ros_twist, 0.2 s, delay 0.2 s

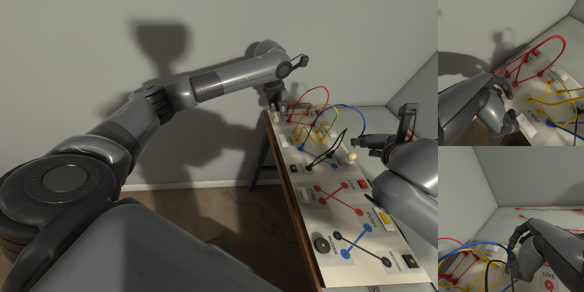R 580 -186 966, 53 53 -66, 58 -80 -18, 0, tips 16 34 108, 25 54 109, 6 45 63, -14 43 56. L 647 30 912, -42 -50 -76, -82 -15 55, 10, tips 17 -28 108, 26 -65 109, 6 -44 74, -13 -40 67. Base. Head 28 52. Camera 131 15 1332, 53 30 -79, 47 -88 -2

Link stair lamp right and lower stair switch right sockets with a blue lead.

right_twist: {linear: {x: -0.006, y: 0.006, z: -0.126}, angular: {x: 0.08, y: -0.10, z: -0.28}}
right_gripper: {position: 0.000}
right_thumb: {thumb_x: 0.000, thumb_y: 0.000, thumb_z: 0.000}
right_index: {index_x: 0.000, index_y: 0.000, index_z: 0.000}
right_middle: {middle_x: 0.000, middle_y: 0.000, middle_z: 0.000}
right_ring: {ring_x: 0.000, ring_y: 0.000, ring_z: 0.000}
left_twist: {linear: {x: 0.004, y: 0.002, z: 0.003}, angular: {x: -0.04, y: 0.04, z: -0.08}}
left_gripper: {position: 0.010}
left_thumb: {thumb_x: 0.000, thumb_y: 0.000, thumb_z: 0.000}
left_index: {index_x: 0.000, index_y: 0.000, index_z: 0.000}
left_middle: {middle_x: 0.000, middle_y: 0.000, middle_z: 0.000}
left_ring: {ring_x: 0.000, ring_y: 0.000, ring_z: 0.000}
cmd_vel: {linear: {x: 0.000, y: 0.000}, angular: {z: 0.00}}
head: {pan: 0.00, tilt: 0.00}
